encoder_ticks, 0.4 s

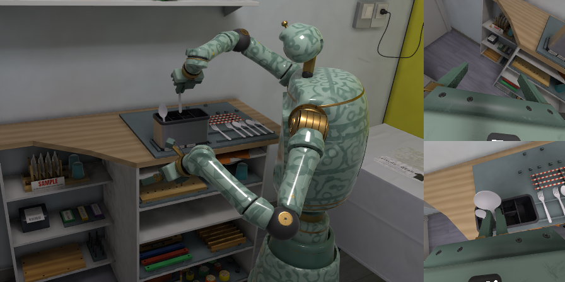R joints 130 6 -107 83 -141 132 -106, 559 -91 257, 39 -52 -76, -80 -60 0, 8. L joints 18 52 -1 122 -138 69 160, 535 299 92, 71 -41 -57, -49 -87 1, 110. Torso joints 273. Base. Camera 228 1472 782, 11 -90 -42, -99 -15 7
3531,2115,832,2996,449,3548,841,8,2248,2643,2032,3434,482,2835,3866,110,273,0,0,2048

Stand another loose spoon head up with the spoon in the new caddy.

3511,1975,773,2799,428,3511,789,6,2248,2643,2032,3435,483,2835,3865,110,273,0,0,2048
